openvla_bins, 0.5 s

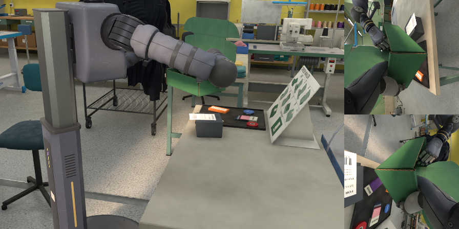R 206 -128 1557, 56 59 58, -58 -22 79, 7, tips 13 32 125, 18 53 125, 4 54 126, -13 54 122, -29 51 109. L 60 -205 1739, 54 55 63, -60 -28 75, 7, tips 13 -43 123, 21 -65 124, 4 -65 124, -12 -65 121, -28 -67 109. Base. Camera 591, 2 -94 -34

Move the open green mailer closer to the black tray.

128 129 127 128 128 128 0 128 128 128 128 128 128 128 128 128 128 128 128 128 128 128 128 128 128 128 128 128 1 128 128 128 128 128 128 128 128 128 128 128 128 128 128 128 128 128 94
